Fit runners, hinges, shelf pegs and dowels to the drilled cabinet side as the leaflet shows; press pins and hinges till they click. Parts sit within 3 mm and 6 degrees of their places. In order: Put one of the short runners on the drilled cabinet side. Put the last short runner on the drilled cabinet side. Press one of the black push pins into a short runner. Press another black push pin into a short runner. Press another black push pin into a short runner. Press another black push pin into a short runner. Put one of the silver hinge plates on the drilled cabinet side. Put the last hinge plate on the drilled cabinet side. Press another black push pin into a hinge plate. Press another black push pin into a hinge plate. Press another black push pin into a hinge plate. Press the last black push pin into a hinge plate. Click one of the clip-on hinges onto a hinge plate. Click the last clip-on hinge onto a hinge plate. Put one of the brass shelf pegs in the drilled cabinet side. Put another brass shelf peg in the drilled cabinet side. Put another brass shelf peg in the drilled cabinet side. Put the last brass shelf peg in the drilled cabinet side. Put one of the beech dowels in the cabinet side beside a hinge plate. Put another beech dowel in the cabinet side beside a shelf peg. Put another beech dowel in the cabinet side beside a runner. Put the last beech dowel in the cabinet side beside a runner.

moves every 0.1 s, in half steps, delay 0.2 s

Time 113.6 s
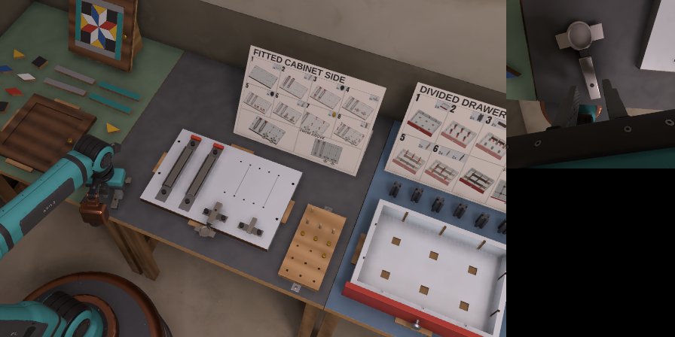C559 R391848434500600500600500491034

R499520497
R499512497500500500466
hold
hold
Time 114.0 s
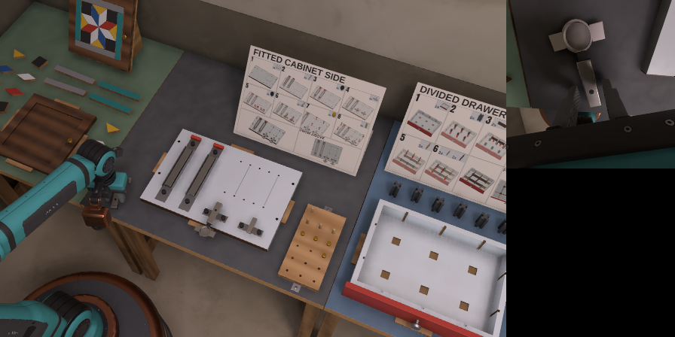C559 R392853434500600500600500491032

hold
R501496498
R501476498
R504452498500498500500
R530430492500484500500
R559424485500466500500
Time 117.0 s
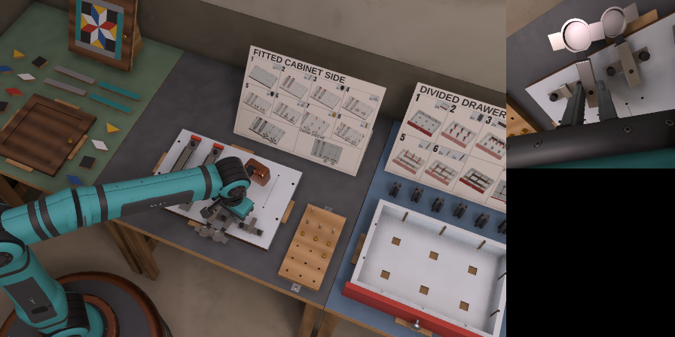C559 R485840412499600501416499555018

R517518494
hold
hold
hold
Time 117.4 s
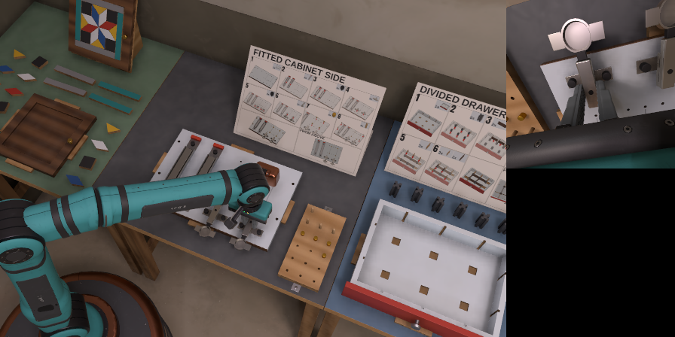C559 R495844410500600500408500539018

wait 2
R498500499
R499504502
R499508502
R497508501
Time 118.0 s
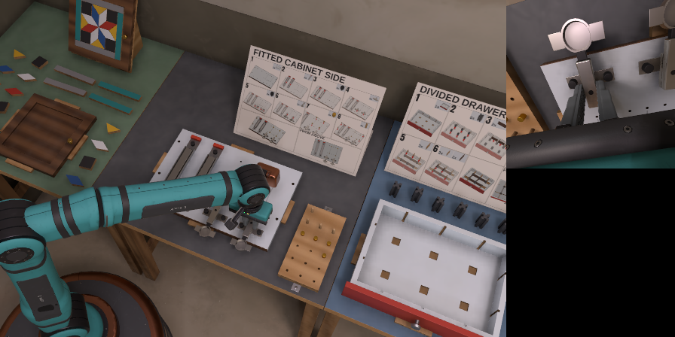C559 R495845410500600500408500539018

R498508499
R498506499
hold
hold
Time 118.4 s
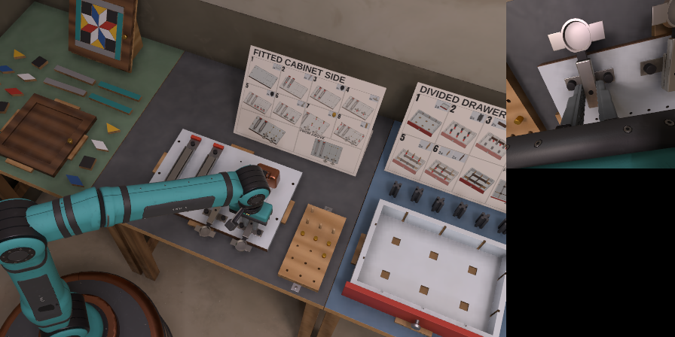C559 R495847410500600500408500539018

R498506499
R498512499
R498516499
R498518499
R498520499
R498516499
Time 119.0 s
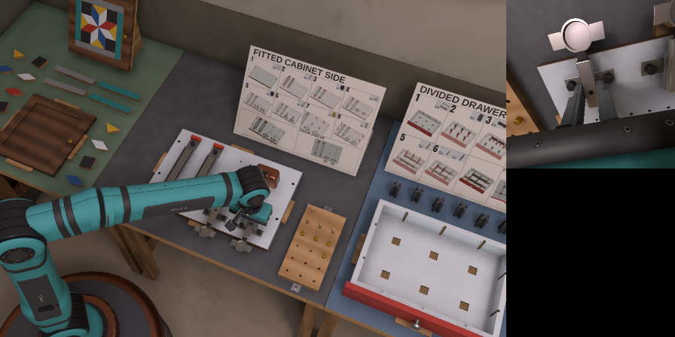C559 R495847410500600500408500539018

R498506499
R498494499
R498492499
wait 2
R498492499503500499510
R498492499503500499508
hold
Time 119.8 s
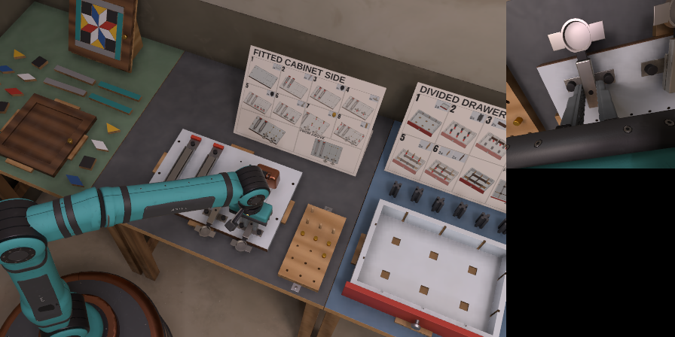C559 R495847410500600500408500539018

R498498499500500500500
R501494498
R508478498
R524460495
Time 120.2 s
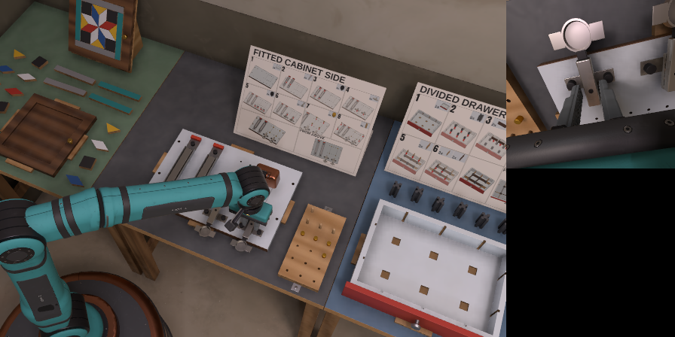C559 R495846410500600501408500539026

R561458491
R598470487
R629486484
R638496485
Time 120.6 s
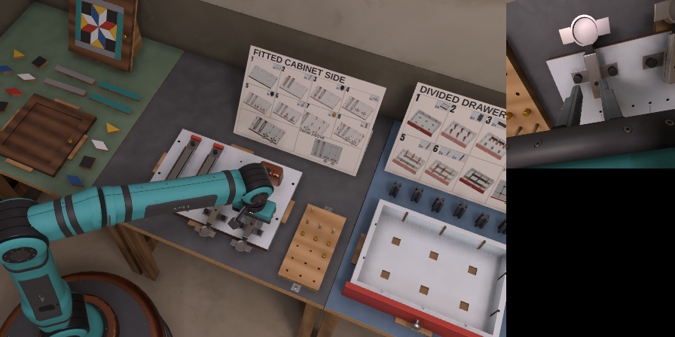C559 R499842410500600500408500539026

R631504485
R614512487
R580522489
R551526492
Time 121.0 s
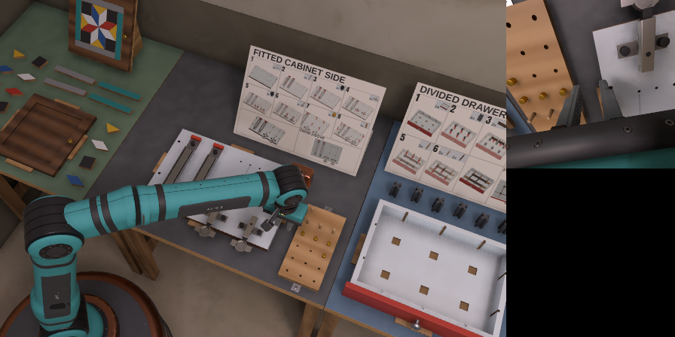C559 R521840407500600500408500539026

R521520496
hold
hold
hold
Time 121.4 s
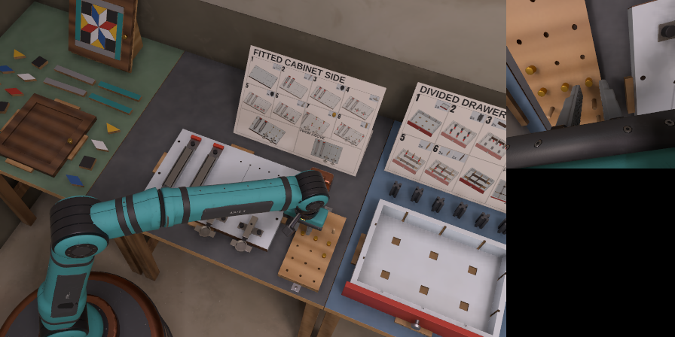C559 R532845406500600500408500539026

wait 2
R499508497
R499518497
R499524497
R499520497
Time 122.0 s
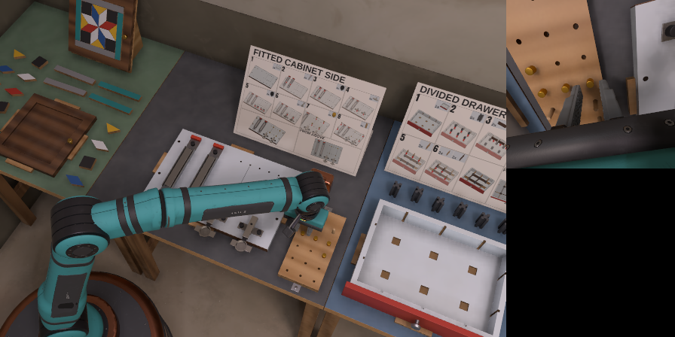C559 R532845406500600500408500539026

R498512499
R498508499
R498502499
hold
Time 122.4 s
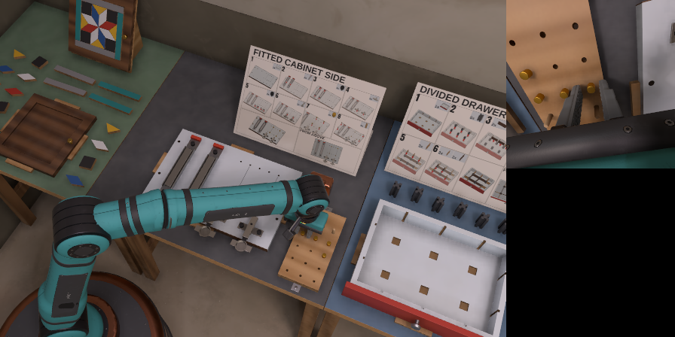C559 R533849406500600500408500539026

hold
R498496499500500500474
hold
hold
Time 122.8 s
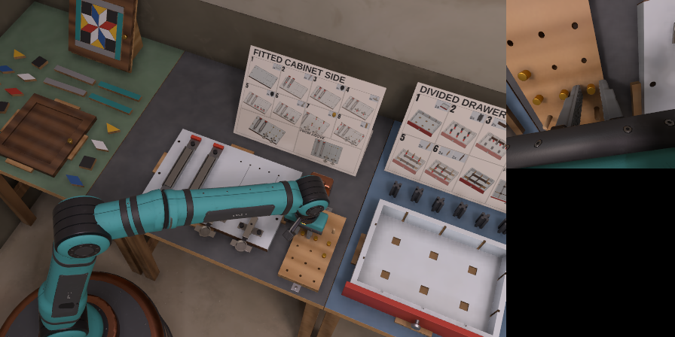C559 R533850406500600500408500539026

hold
R496484500
R493462500
R469446514
R433448536
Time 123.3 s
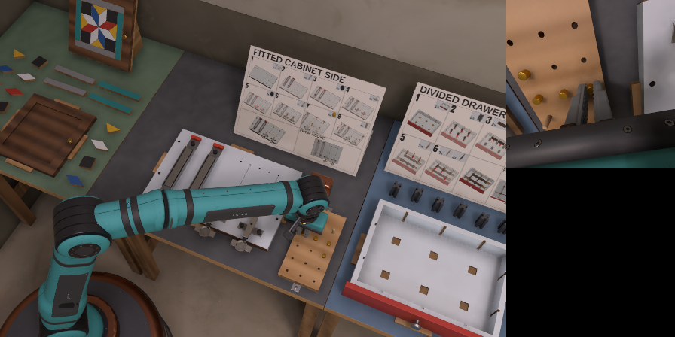C559 R533850406500600500408500539010

R400464558
R382480568
R376490572
R376496572
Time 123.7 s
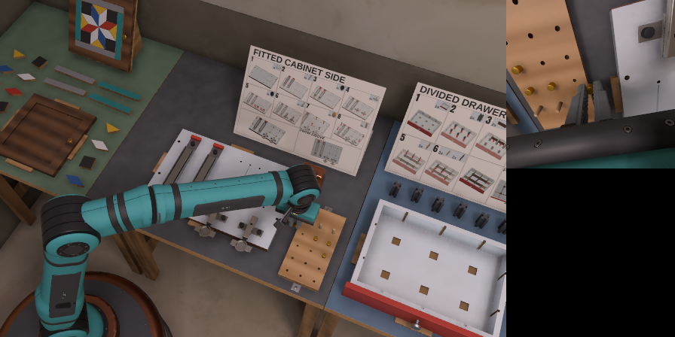C559 R524842411500600500408500539010

R375498573
R375498573
R380500569
R388508563
